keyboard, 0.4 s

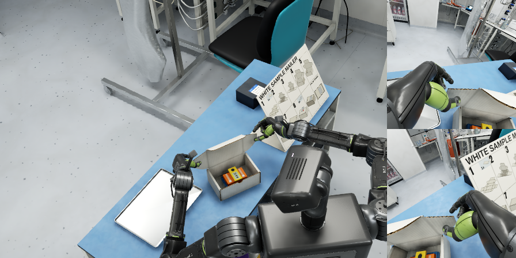R 110 1424 1264, -78 63 -2, -2 0 100, 19, tips 15 23 124, 15 70 125, 6 44 74, -10 40 66, -22 39 59. L -148 1423 1149, 51 64 57, 75 0 -66, 20, tips 15 -22 125, 15 -71 126, 6 -44 74, -10 -41 66, -21 -39 59. Base. Camera 1593, -8 73 68, 99 11 0

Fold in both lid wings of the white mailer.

R> a5 f4 s2 L> d3 f3 w2
